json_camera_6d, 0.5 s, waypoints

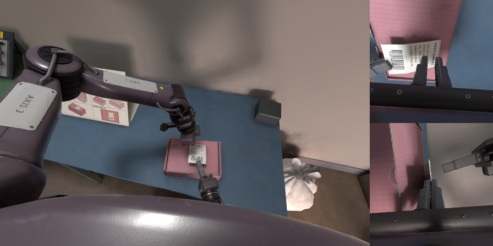R 59 175 696, -25 -73 63, 2 -66 -75, 0. L 36 82 724, 22 53 82, 9 -85 52, 12. Base. Head 7 57. Camera 1577, 0 -54 -84
{"right": {"position": [0.059, 0.175, 0.696], "rotation": [-0.967, 0.181, -0.179, 0.016, -0.659, -0.752], "gripper": 0.000}, "left": {"position": [0.036, 0.082, 0.724], "rotation": [-0.971, 0.045, 0.236, 0.088, -0.848, 0.523], "gripper": 0.012}, "base": [0.000, 0.000, 0.000], "head": [0.122, 1.000]}

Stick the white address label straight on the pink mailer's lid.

{"right": {"position": [0.060, 0.189, 0.714], "rotation": [-0.967, 0.163, -0.197, 0.026, -0.703, -0.711], "gripper": 0.000}, "left": {"position": [0.062, 0.080, 0.731], "rotation": [-0.973, 0.042, 0.225, 0.088, -0.839, 0.536], "gripper": 0.012}, "base": [0.000, 0.000, 0.000], "head": [0.124, 1.000]}
